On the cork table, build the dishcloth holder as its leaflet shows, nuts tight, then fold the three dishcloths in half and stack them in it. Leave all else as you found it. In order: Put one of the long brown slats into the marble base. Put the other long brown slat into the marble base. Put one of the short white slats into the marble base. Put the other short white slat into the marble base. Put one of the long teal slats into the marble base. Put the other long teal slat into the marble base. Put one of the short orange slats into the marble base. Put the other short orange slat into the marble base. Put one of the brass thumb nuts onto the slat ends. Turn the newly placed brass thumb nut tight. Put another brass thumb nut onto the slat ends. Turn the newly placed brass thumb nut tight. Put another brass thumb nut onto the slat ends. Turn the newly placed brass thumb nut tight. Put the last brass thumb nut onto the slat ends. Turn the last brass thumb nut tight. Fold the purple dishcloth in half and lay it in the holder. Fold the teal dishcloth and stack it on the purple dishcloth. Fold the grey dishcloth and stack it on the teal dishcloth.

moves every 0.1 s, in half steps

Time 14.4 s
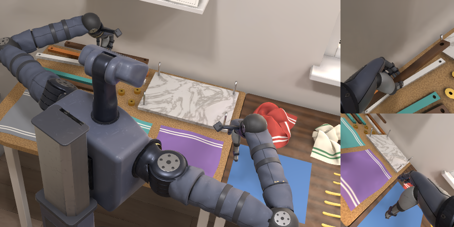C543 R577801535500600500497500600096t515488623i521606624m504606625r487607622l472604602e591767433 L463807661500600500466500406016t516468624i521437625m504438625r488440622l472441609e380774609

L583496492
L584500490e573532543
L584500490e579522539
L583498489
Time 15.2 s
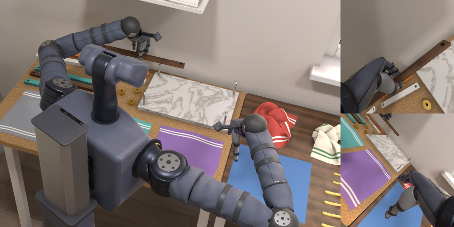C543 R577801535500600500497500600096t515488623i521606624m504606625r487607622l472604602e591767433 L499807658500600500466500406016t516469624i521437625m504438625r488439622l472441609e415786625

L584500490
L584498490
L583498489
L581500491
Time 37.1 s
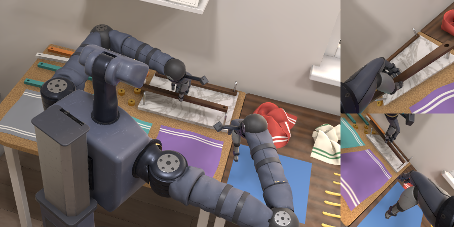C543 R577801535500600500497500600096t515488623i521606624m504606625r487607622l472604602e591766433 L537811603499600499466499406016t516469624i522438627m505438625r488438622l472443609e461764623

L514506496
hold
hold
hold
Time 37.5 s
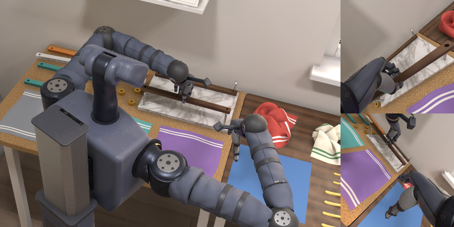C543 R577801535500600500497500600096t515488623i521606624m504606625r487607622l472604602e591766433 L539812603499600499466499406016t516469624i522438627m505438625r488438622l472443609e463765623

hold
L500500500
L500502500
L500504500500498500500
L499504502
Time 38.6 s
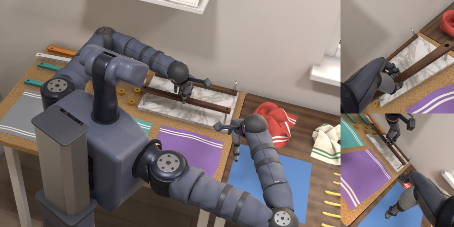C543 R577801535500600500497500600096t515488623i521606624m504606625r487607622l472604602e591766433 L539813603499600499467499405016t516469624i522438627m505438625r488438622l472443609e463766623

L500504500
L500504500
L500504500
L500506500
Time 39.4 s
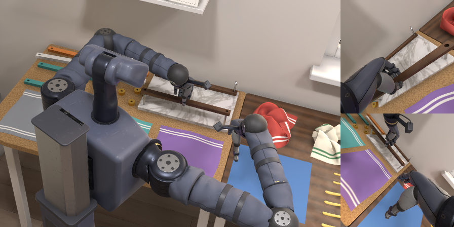C543 R577801535500600500497500600096t515488623i521606624m504606625r487607622l472604602e591766433 L540815603499600499467499405016t516469624i522438627m505438625r488438622l472443609e463767623

L498506499
L498508499
L500508500
hold
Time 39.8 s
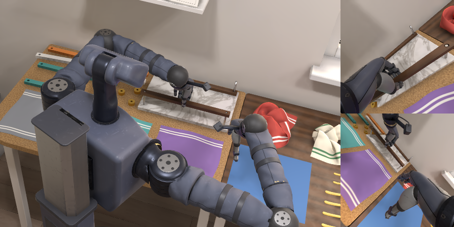C543 R577801535500600500497500600096t515488623i521606624m504606625r487607622l472604602e591766433 L540817603499600499467499405016t516469624i522438627m505438625r488438622l472443609e463768623

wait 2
L500502500
L500506500
L498510499
L498512499
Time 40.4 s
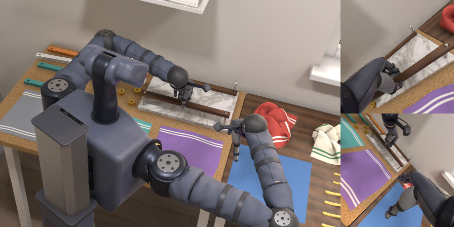C543 R577801535500600500497500600096t515488623i521606624m504606625r487607622l472604602e591766433 L539818603499600499467499405016t516469624i522438627m505438625r488438622l472443609e463769623

L500512500
L500510500500498497500
L500510500
L499510502500500500500
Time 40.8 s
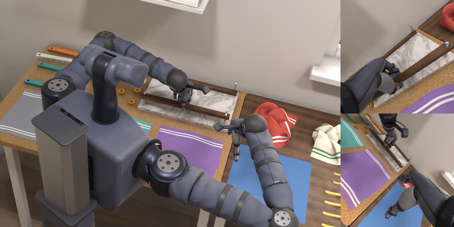C543 R577801535500600500497500600096t515488623i521606624m504606625r487607622l472604602e591766433 L540821603500600499468499405016t516469624i522438627m505438625r488438622l472443609e463771623

L499510502
L500510500
L500510500
L500510500
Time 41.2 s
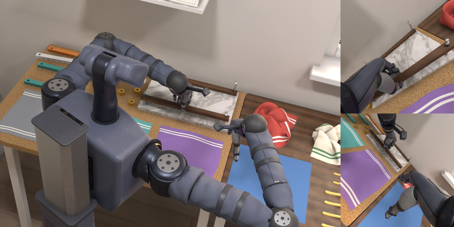C543 R577801535500600500497500600096t515488623i521606624m504606625r487607622l472604602e591766433 L540823603500600499468499405016t516469624i522438627m505438625r488438622l472443609e463772623

L498512499
L498512499
L500510500
L500510500
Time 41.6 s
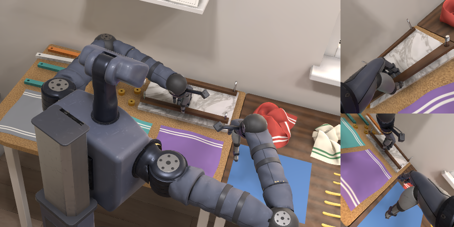C543 R577801535500600500497500600096t515488623i521606624m504606625r487607622l472604602e591766433 L539826603500600499468499405016t516469624i522438627m505438625r488438622l472443609e463773623

L500510500e500500500
L500510500t500470488m500508497e500500500
L500510500e500502500
L498512499
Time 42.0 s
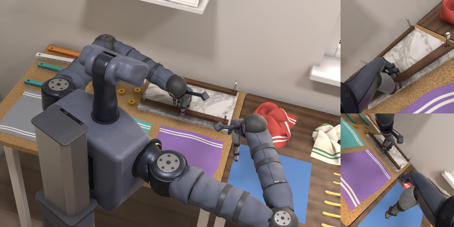C543 R577801535500600500497500600096t515488623i521606624m504606625r487607622l472604602e591766433 L539828603500600499468499405016t515469624i522438626m505438625r488438622l472443609e463774623

L500510500
L500506500
L500504500
L500504500
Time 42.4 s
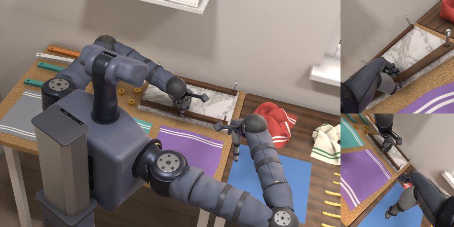C543 R577801535500600500497500600096t515488623i521606624m504606625r487607622l472604602e591766433 L539830603500600499468499405016t515469624i522438626m504438625r488438622l472443609e463775622

L500504500
hold
L500502500
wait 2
Lt500484495i499511496m500504498r500502499
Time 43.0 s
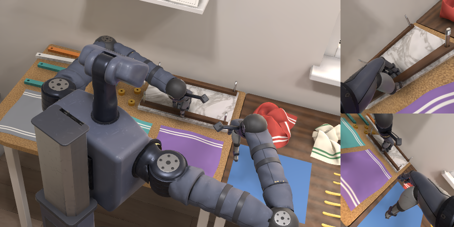C543 R577801535500600500497500600096t515488623i521606624m504606625r487607622l472604602e591766433 L540831603500600499468499405016t515469624i522438626m504438625r488438622l472443609e463775622

Lt500499500i500501500m500501500r500501500
Lt500501500i500498500m500498500r500498500l500498500
Lt500502500i500497500m500497500r500497500l500497500
Lt500502499i500496500m500495500r500495500l500495500
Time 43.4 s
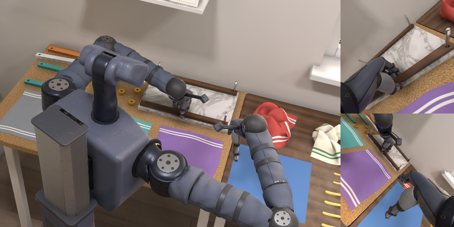C543 R577801535500600500497500600096t515488623i521606624m504606625r487607622l472604602e591766433 L540831603500600499468499405020t515472625i522437626m504436625r488437622l472441609e463775622

Lt500504499i500492499m500495500r500495500l500492500
Li499493499m500498500l500492500
Lt500501500i499494499l500492500
hold
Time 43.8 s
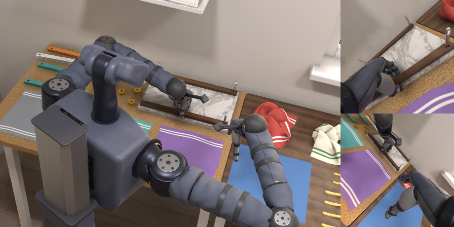C543 R577801535500600500497500600096t515488623i521606624m504606625r487607622l472604602e591766433 L540831603500600499468499405029t515475624i521430625m504432625r488432622l472432609e463775622

Li499500500
Li500502500
Li500503500
hold
L500492500
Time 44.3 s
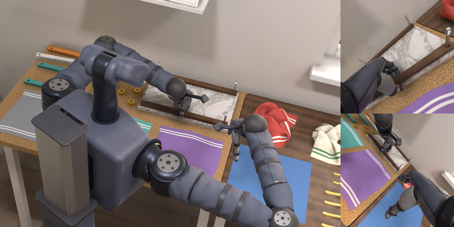C543 R577801535500600500497500600096t515488623i521606624m504606625r487607622l472604602e591766433 L540831603500600499468499405027t515475624i521432625m504433625r488432622l472430609e463775622

L498480499
L497464500
L496448505
L483446515
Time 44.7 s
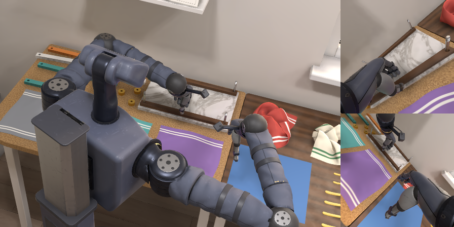C543 R577801535500600500497500600096t515488623i521606624m504606625r487607622l472604602e591766433 L539824603500600499468499405027t515475624i521432625m504433625r488432622l472430609e462772623

L462452531e452470518
L447460544e429474522
L438466553e420482521
Re502504501 L435472553500500500500e412486517
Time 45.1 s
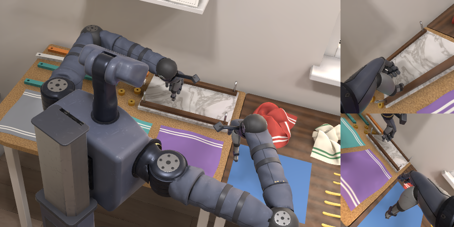C543 R577801535500600500497500600096t515488623i521606624m504606625r487607622l472604602e591766433 L528815612500600499468499405027t515475624i521432625m504433625r488432622l472430609e449767627

L436474554e414488511
L437482557e417494505
L439490561e415496501
L437500563e413502497
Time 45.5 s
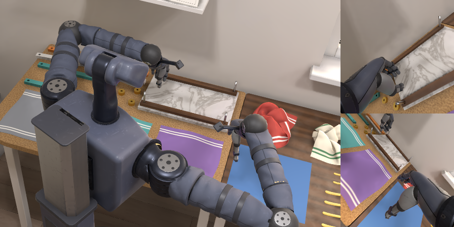C543 R577801535500600500497500600096t515488623i521606624m504606625r487607622l472604602e591767433 L515810625500600499468499405027t515475624i521432625m504433625r488432622l472430609e430765628

L439504564e417504492
L439506564500502500500
L439504564
L438504565
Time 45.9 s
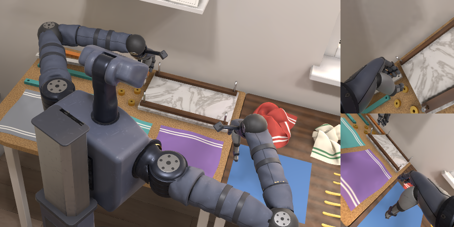C543 R577801535500600500497500600096t515488623i521606624m504606625r487607622l472604602e591767433 L501811639500600499467499406027t515475624i521432625m504433625r488432622l472430609e412767626

L438504565
L439510561
L440518557
L440528552e447504476
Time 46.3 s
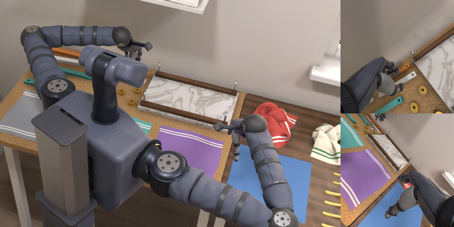C543 R577801535500600500497500600096t515488623i521606624m504606625r487607622l472604602e591767433 L487814652500600499467499406027t515475624i521432625m504433625r488432622l472430609e398769621

L441542548e450504476
L447550537
L460550527
L476544517
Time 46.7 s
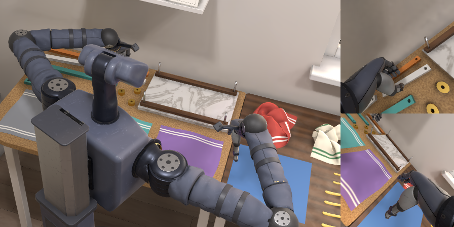C543 R577801535500600500497500600096t515488623i521606624m504606625r487607622l472604602e591767433 L476824660500600499467499406027t515475624i521432625m504433625r488432622l472430609e389770616

L488536508
L496524502
hold
hold
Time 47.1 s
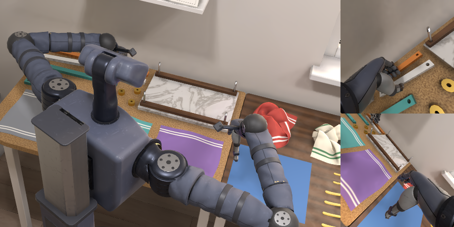C543 R577801535500600500497500600096t515488623i521606624m504606625r487607622l472604602e591767433 L474829662500600499467499406027t515475624i521432625m504433625r488432622l472430609e388771615

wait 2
L501500498
L501504498
L503510500
L502512501
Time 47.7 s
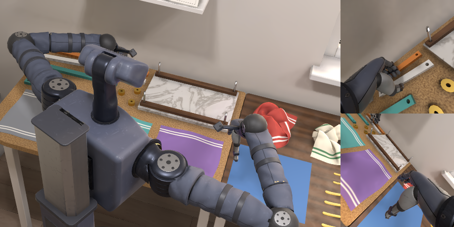C543 R577801535500600500497500600096t515488623i521606624m504606625r487607622l472604602e591767433 L475830661500600499467499406027t515475624i521432625m504433625r488432622l472430609e389772616

L500512500
L500512500
L500510500
L500510500
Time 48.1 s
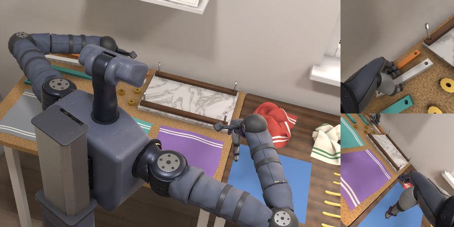C543 R577801535500600500497500600096t515488623i521606624m504606625r487607622l472604602e591767433 L475833661500600499467499406027t515475624i521432625m504433625r488432622l472430609e389772616

L500510500
L500508500
L499506502
L500506500
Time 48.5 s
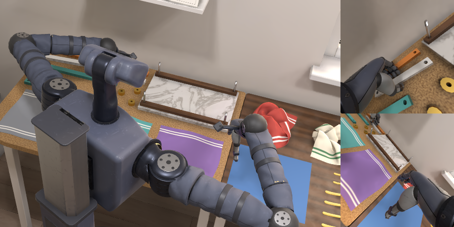C543 R577801535500600500497500600096t515488623i521606624m504606625r487607622l472604602e591767433 L475835662500600499467499406027t515475624i521432625m504433625r488432622l472430609e389773616

L498506499
Lm499499501
hold
hold
hold
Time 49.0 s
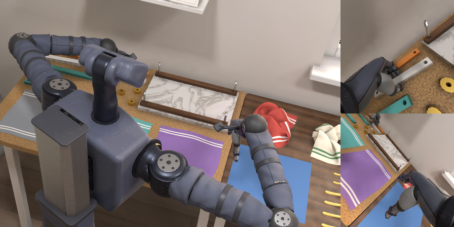C543 R577801535500600500497500600096t515488623i521606624m504606625r487607622l472604602e591767433 L475835661501600500467500406027t515475624i521432625m504433625r488432622l472430609e389773616

hold
L497504498
Lm500499500
L497504498500500500500
L497504495
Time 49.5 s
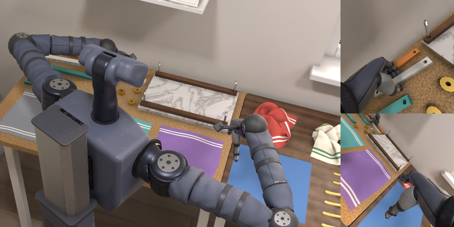C543 R577801535500600500497500600096t515488623i521606624m504606625r487607622l472604602e591767433 L475835661501600500467501406027t515475624i521432625m504432625r488432622l472430609e389773616

L498504493
L499504494
Lm500501500
hold
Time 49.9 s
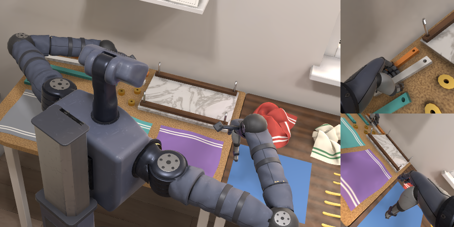C543 R577801535500600500497500600096t515488623i521606624m504606625r487607622l472604602e591767433 L474835660501600500467500406027t515475624i521432625m504432625r488432622l472430609e389773615

hold
Lt500495500i500504500m500505500r500505500l500505500
hold
Lm500505500r500505500l501506500
Lt500496500i500504500r500505500l501506500
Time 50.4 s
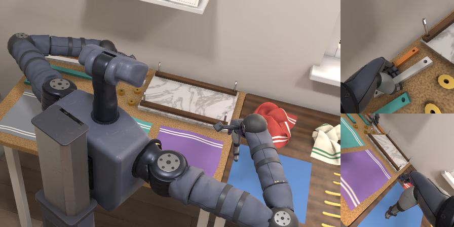C543 R577801535500600500497500600096t515488623i521606624m504606625r487607622l472604602e591767433 L475835660501600500467500406020t515471625i521436625m504436626r488436622l472434609e389773615

Lt500501500m500500499r500505500l500506500
Li500504501r499500500l500506500
Lt500490497i500502499m500503499r500502499l500502500
Lt502477492i500507497m500507498r500503499
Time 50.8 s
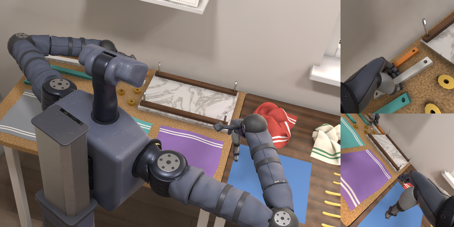C543 R577801535500600500497500600096t515488623i521606624m504606625r487607622l472604602e591767433 L475835660501600500467500406020t515472625i521438626m504437625r487438622l472441610e389773615

Lt503467487i500513494m501509497r501504499
Li499515494m501509497r501504499
Lt502472489i499517494r500505498
Lt501472489
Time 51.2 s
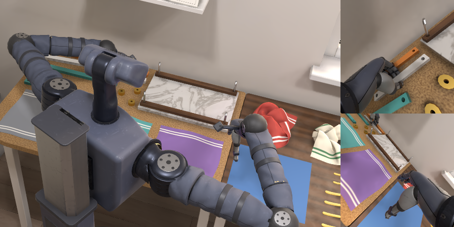C543 R577801535500600500497500600096t515488623i521606624m504606625r487607622l472604602e591767433 L475835660501600500467500406016t517468624i520436625m504438625r488439622l472440610e389773615

hold
Lm500509496r501503499
hold
L500496500
L500484500
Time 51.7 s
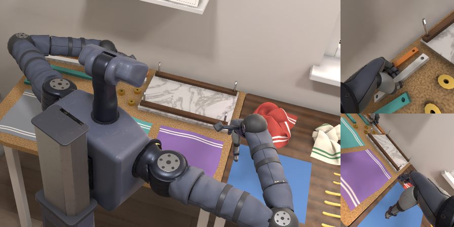C543 R577801535500600500497500600096t515488623i521606624m504606625r487607622l472604602e591767433 L475835660501600500467500406016t517468624i520436625m504438625r488440621l472440610e389773615

L500470500
L498454499
L501442498499502502500t499472488
L506440492499510502500
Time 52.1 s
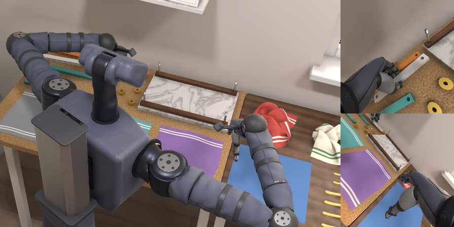C543 R577801535500600500497500600096t515488623i521606624m504606625r487607622l472604602e591767433 L475826660501600500466500406016t517468624i520436625m504438625r488440621l472440610e388771615

L513446487500520500500
L517454482500528500500
L519460479500530500500
L520464478500532500500
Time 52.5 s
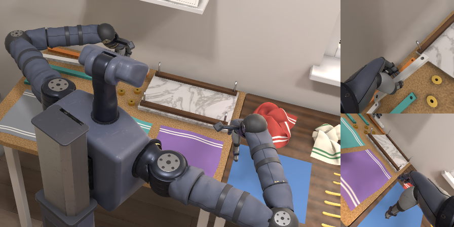C543 R577801535500600500497500600096t515488623i521606624m504606625r487607622l472604602e591767433 L478815656500600500449500414016t517468624i520436625m504438625r488440621l472440610e387769614

L521464476500534500500
Re499500502 L521464476500534500500e503486502
L527468476500532500500
L540476476500530500500
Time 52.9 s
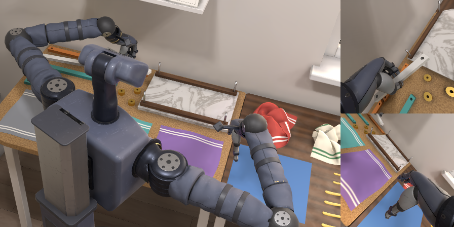C543 R577801535500600500497500600096t515488623i521606624m504606625r487607622l472604602e591767433 L483808651500600500429500429016t517468624i520436625m504438625r488440621l472440610e388767615

L557486474500530500500t498473489
L570492474500528500500
L576498471500528500500
L578500470498528499500
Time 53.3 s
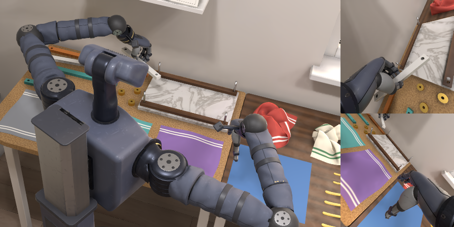C543 R577801535500600500497500600096t515488623i521606624m504606625r487607622l472604602e591767433 L498806645499600500415500447016t516468624i520436625m504438625r488440621l472440610e398767621

L576502471498528499500e563494524
L576500471500528500500e567492522
L576500471501526498500e569494519
L579500471501526498500
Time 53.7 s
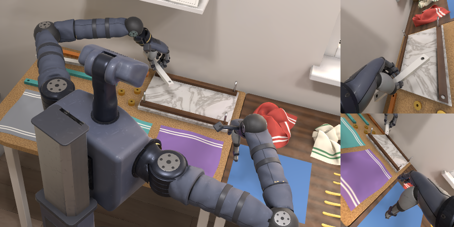C543 R577801535500600500497500600096t515488623i521606624m504606625r487607622l472604602e591767433 L515806639500600500406500466016t516468624i520437625m504438625r488439621l472440610e412765626

L579500471500528500500
L576500471498528499500
L576500471498528499500
L576498471501528498500
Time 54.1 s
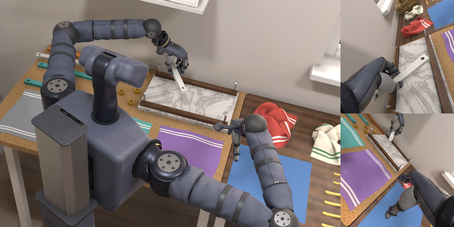C543 R577801535500600500497500600096t515488623i521606624m504606625r487607622l472604602e591767433 L532806633499600499401499487016t516468624i520437625m504438625r488439621l472440610e429766628

L578500470501528498500
L578502470500526500500e579498494
L576500471500526500500t498473489m501510496r500503499
L578498473501528498500
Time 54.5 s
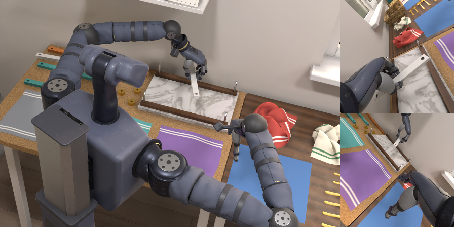C543 R577801535500600500497500600096t515488623i521606624m504606625r487607622l472604602e591767433 L549806627499600500400499508016t516468624i520437625m504438625r488439621l472440610e447767627

L578500470500528497500
L578500470498528499500
L578500473500526500500
L578500473501526498500
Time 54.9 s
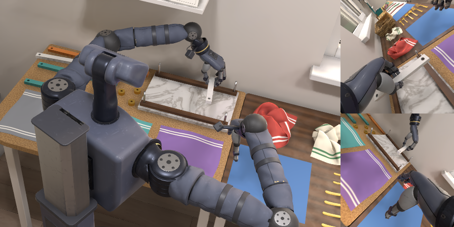C543 R577801535500600500497500600096t515488623i521606624m504606625r487607622l472604602e591767433 L567807620499600499404500529016t516468624i520437625m504438625r487439622l472440610e467769621

L572504473501524498500
L561514477501518498500
L549520483
L534522489500502500500
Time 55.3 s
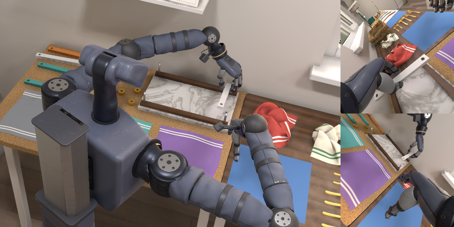C543 R577801535500600500497500600096t515488623i521606624m504606625r487607622l472604602e591767433 L581809615500600499409500541016t516468624i520437625m504438625r487439622l472440610e484770611

L523516493
L511508496
hold
hold
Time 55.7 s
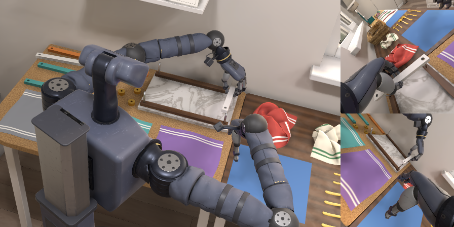C543 R577801535500600500497500600096t515488623i521606624m504606625r487607622l472604602e591767433 L584812614500600499409500541016t516468624i520437625m504438625r487439622l472440610e488771608

hold
hold
L502500501
L504502501500498500500
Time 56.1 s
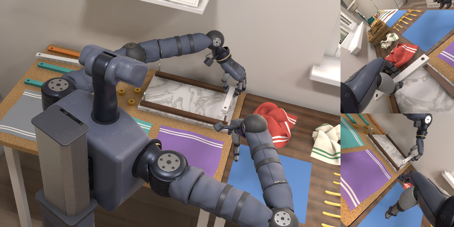C543 R577801535500600500497500600096t515488623i521606624m504606625r487607622l472604602e591767433 L584812615500600499409500541016t516468624i520437625m504438625r487439622l472440610e488771608

L506504499500496500500
L506504499500496500500t497473489m501511495
hold
L500500500
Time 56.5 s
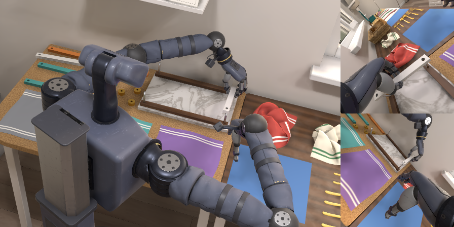C543 R577801535500600500497500600096t515488623i521606624m504606625r487607622l472604602e591767433 L585812614500600499408500539016t515468624i520437625m504438625r487439622l472440610e489771607

hold
hold
L500500500500498500500
L500502500
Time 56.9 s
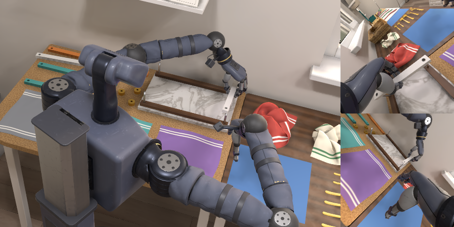C543 R577801535500600500497500600096t515488623i521606624m504606625r487607622l472604602e591767433 L585813614500600499408500539016t515469624i520437625m504438625r487439622l472440610e488771607

L500504500500498500500
hold
hold
L498500499
